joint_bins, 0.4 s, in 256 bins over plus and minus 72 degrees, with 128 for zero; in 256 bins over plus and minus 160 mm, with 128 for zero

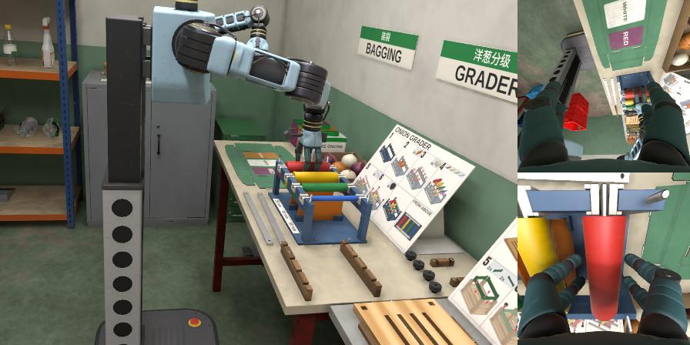R joints 78 4 -105 72 83 -72 -21, 466 34 118, 1 0 -100, -2 100 0, 56, tips 19 -36 131, 19 36 131, -19 36 131, -19 -36 131. L joints 138 101 -122 115 -67 104 12, 334 370 360, -8 -38 -92, 98 -21 0, 112, tips 19 66 131, 19 -66 131, -19 -66 131, -19 66 131. Torso joints 814. Base. Camera -22 -1324 620, 22 91 -35, 98 -20 10

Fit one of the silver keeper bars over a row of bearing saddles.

132 130 129 133 130 125 130 131 128 128 128 128 128 128 128 128 128 128 128 128 128 128 128 128 128 128 128 255 128 128 128 128 128 128 128 128 128 128 128 128 128 128 128 128
